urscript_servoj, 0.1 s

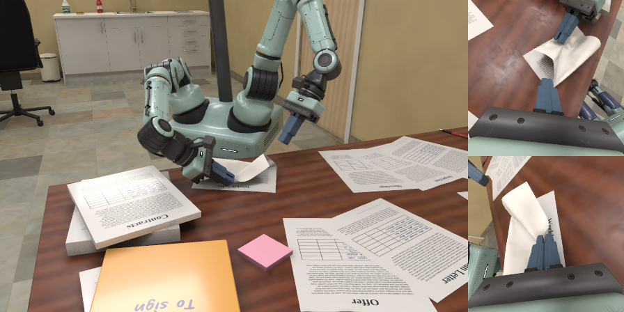R joints -34 76 -13 36 39 86 101, 336 250 22, -54 55 -63, 84 33 -43, 5. L joints 29 -13 -19 131 39 45 73, 205 356 105, 49 -32 -81, -44 -89 9, 0. Torso joints 213. Camera 1157 664 472, -83 -40 -39, -43 90 0
servoj([-0.5974, 1.3261, -0.2259, 0.6226, 0.6767, 1.5047, 1.7684]) # right
rq_move(242) # right
servoj([0.5134, -0.2321, -0.3359, 2.2783, 0.6878, 0.7793, 1.2723]) # left
rq_move(255) # left
set_torso([0.213])

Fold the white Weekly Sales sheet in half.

servoj([-0.5976, 1.3287, -0.2273, 0.6216, 0.6746, 1.5017, 1.7687]) # right
rq_move(255) # right
servoj([0.5742, -0.3531, -0.1434, 2.4041, 0.5999, 0.6057, 1.6186]) # left
rq_move(254) # left
